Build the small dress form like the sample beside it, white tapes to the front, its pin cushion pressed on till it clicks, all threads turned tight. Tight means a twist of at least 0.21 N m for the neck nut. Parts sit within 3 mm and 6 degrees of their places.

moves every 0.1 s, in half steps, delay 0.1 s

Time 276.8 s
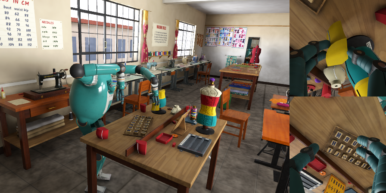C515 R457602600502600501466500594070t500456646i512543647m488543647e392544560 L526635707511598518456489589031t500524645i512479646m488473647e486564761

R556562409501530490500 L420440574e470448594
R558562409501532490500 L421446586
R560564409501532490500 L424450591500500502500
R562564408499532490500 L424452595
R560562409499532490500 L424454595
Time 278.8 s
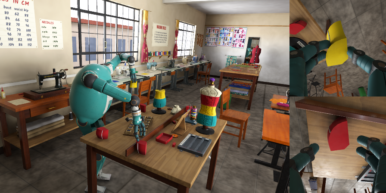C515 R494642543520598493533500595070t500456646i512543647m488543647e413558559 L470598771510598518456489589031t500524645i512479646m488473647e429542826

R500526500500504500500
R502540500
R504544500500502500500
R506540499
R506536499
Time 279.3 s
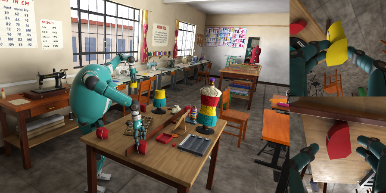C515 R494650543519598493535500594070t500456646i512543647m488543647e416561559 L470598771510598518456489589031t500524645i512479646m488473647e429542826

R504526498
hold
hold
R500500500t500504500i500496500m500496500
Rt500512500i500488500m500488500
Rt500512500
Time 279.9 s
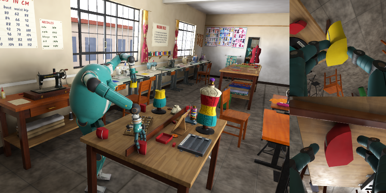C515 R495655542520598493535500594069t500457646i512542647m488542647e418564560 L470598771510598518456489589031t500524645i512479646m488473647e429542826

Rt500512500i500488500m500488500
Rt500502499i500498499m500498499
Rt500506498i500496498m500494498
Rt500513496i500492497m500489497
Rt500516496i500489498m500487497
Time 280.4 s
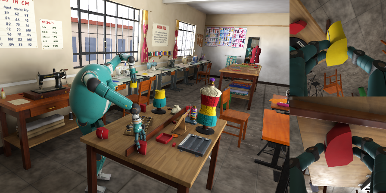C515 R495655542520598493535500594048t500467645i512531646m488533647e418564560 L470598771510598518456489589031t500524645i512479646m488473647e429542826

hold
Rt500516496i500489498m500486497
R500496500
R500486500t500516496
R500472500
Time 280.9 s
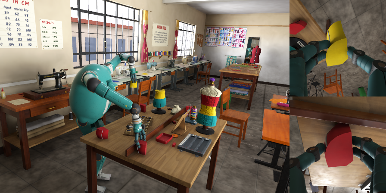C515 R495655542519598493535500594045t500469645i512529646m488532646e418564560 L470598771510598518456489589031t500524645i512479646m488473647e429542826

R500458500
R500450500
R500456500 Lt500486495m500517494
R500468500
R500484502
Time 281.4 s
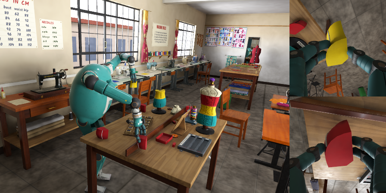C515 R495644542520598492535500594045t500469645i512529646m488532646e415560559 L470598771510598518456489589031t500524645i512479646m488473647e429542826

R500494500
hold
hold
R490490515500508500500
R478478533500516500500
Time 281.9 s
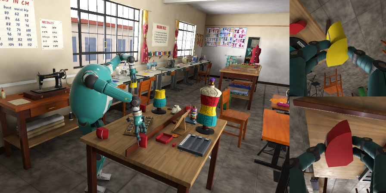C515 R495642542520598493535500594045t500469645i512529646m488532646e415559559 L470598771510598518456489589030t500524645i512479646m488474646e429542826

R462460555500524500500
R452448574502534500500
R443442585502540500500
R440440589500542500500
R438436594500544500500
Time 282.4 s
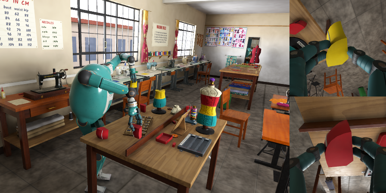C515 R485631558517598488557500582045t500469645i512529646m488532646e403552558 L470598771510598518456489589030t500524645i512479646m488474646e429542826

R438438594502544502500
R438436594502544502500
R440436591502542502500
R440436593502544500500
R440438591502544500500
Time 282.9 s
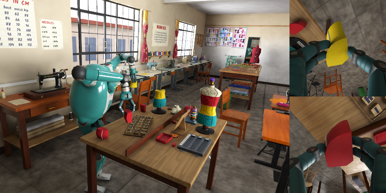C515 R468614583511598482585500553045t500469645i512529646m488532646e396546559 L470598771510598518456489589030t500524645i512479646m488474646e429542826

R444442587502540502500
R451448578502536502500
R462460559502528502500e529484511
R475472541502518502500
R486486522502510502500
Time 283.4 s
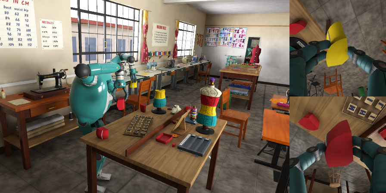C515 R453599604505598479598499521045t500469645i512529646m488532646e401542560 L470598771510598518456489589030t500524645i512479646m488474646e429542826

R495496507
R500500500500500502500
hold
hold
B500501500
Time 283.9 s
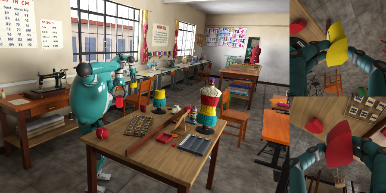C515 R452598607503598479599500517045t500469645i512529646m488532646e402542561 L470598771510598518456489589030t500524645i512479646m488474646e429542826

B500502499
B500504498
B501506497
B501508497
B500509496
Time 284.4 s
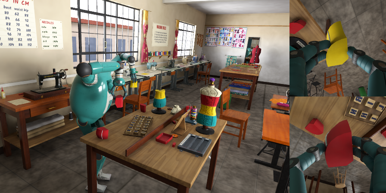C515 R451598608503598480599500516045t500469645i512529646m488532646e402542562 L471598772510598518456489589030t500524645i512479646m488474646e430542828

B500510496
B501512495
B501514494
B501516493
B501517493
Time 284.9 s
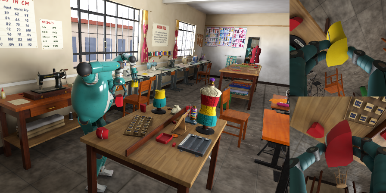C515 R451598613503598480599500514045t500469645i512529646m488532646e401542568 L474598777511598517458489590030t500524645i512479646m488474646e434542833

B501518492
B501520491
B501521491
B502523490
B502524489
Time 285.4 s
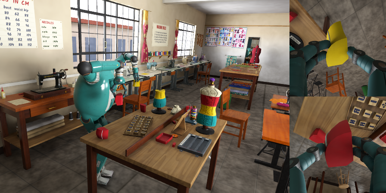C515 R450598622502598479599500511045t500469645i512529646m488532646e398542578 L478598785511598517461489591030t500524645i512479646m488474646e440542842

B502526489
B502527489
B502528488
B502529487
B502530487
